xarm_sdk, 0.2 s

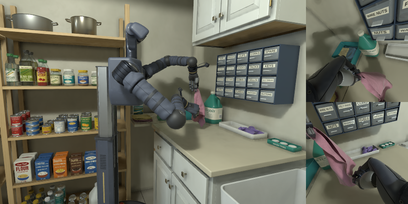R 464 178 1041, 14 73 -67, 99 -13 6, 0, tips 15 40 125, 21 51 126, 4 47 126, -13 47 122, -27 49 109. L 489 280 1201, 3 -10 -99, -28 -96 9, 0, tips 14 -42 125, 22 -51 126, 4 -49 125, -13 -47 122, -27 -49 109. Base. Camera 288 -1078 1286, -9 99 -13, 100 10 1
right.set_servo_cartesian([463.9, 177.9, 1041.2, 174.9, -47.9, 86.2])
right.set_gripper_position(0)
right.move_thumb(15.3, 39.6, 125.0)
right.move_index(21.2, 50.7, 125.7)
right.move_middle(3.9, 47.4, 125.5)
right.move_ring(-12.8, 47.4, 121.9)
right.move_little(-27.4, 49.3, 109.3)
left.set_servo_cartesian([489.1, 280.3, 1200.5, 174.8, -3.1, -16.0])
left.set_gripper_position(0)
left.move_thumb(13.9, -42.4, 124.8)
left.move_index(21.8, -50.8, 125.8)
left.move_middle(3.8, -49.4, 124.9)
left.move_ring(-12.6, -46.7, 121.8)
left.move_little(-27.3, -49.2, 109.4)
base.move(0.0, 0.0, 0.0)

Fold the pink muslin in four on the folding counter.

right.set_servo_cartesian([463.8, 146.2, 1056.1, 174.1, -43.4, 89.8])
right.move_thumb(16.2, 56.4, 118.8)
right.move_index(19.8, 39.1, 121.9)
right.move_middle(4.4, 43.0, 123.2)
right.move_ring(-12.8, 47.3, 121.9)
right.move_little(-27.6, 49.5, 109.3)
left.set_servo_cartesian([483.4, 275.1, 1196.4, 173.7, -4.5, -19.9])
left.set_gripper_position(4)
left.move_thumb(16.4, -59.3, 118.5)
left.move_index(20.2, -40.8, 122.1)
left.move_middle(4.2, -46.0, 123.3)
left.move_ring(-12.6, -46.6, 121.8)
left.move_little(-27.0, -49.4, 109.3)
